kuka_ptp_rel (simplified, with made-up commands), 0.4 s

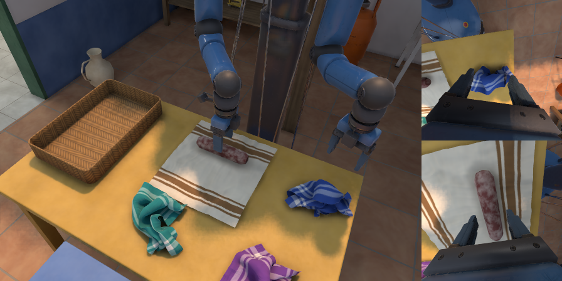R joints -38 -1 99 0 -98 -52, 358 0 67, 0 0 -100, -100 0 0, 64. L joints 31 -12 123 0 -112 -50, 311 356 143, -1 1 -100, 32 95 0, 76. Torso joints 763. Base. Camera 1006 291 810, -61 -32 -72, -48 88 2

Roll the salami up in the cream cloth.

R: PTP_REL {A1 0.96, A2 -2.12, A3 3.79, A4 0.50, A5 -1.60, A6 -0.85}
R: GRIP(60.9)
L: PTP_REL {A1 -10.63, A2 -3.51, A3 0.22, A4 0.40, A5 3.46, A6 -4.79}
L: GRIP(65.0)
